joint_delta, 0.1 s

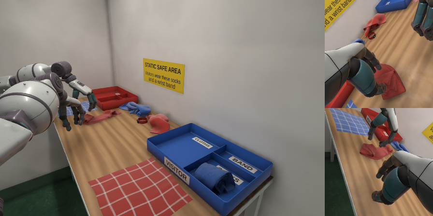R joints 38 41 -62 125 31 -66 28, 469 -5 92, 0 0 -100, 73 68 0, 42, tips 21 26 153, 30 89 155, 6 89 155. L joints 21 39 -24 115 41 -74 3, 566 199 91, -6 4 -100, -84 53 7, 44, tips 21 -26 153, 30 -90 155, 6 -90 154. Torso joints 570. Base. Camera 382 -884 477, 54 76 -36, 82 -57 1

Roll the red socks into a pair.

R500500500500499499500501t500500500i500501500m500499500 L442516534528498585489501t500500500 B500500500
